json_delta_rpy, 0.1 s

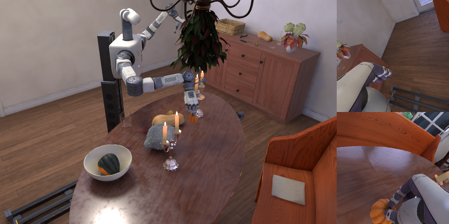R 574 -474 151, 4 0 -100, 33 -94 2, 0, tips 15 38 125, 16 57 126, 7 45 64, -10 42 58, -22 41 52. L 388 490 363, 0 0 -100, -100 0 0, 96, tips 15 12 123, 21 -106 124, 4 -106 125, -13 -107 122, -28 -104 102. Base. Camera 638 -1903 1045, -13 84 -53, 99 15 0

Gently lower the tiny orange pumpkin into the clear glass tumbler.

{"right": {"position": {"x": -15.0, "y": 9.0, "z": 4.8}, "rotation": {"roll": 0.0, "pitch": 0.1, "yaw": 1.6}}}
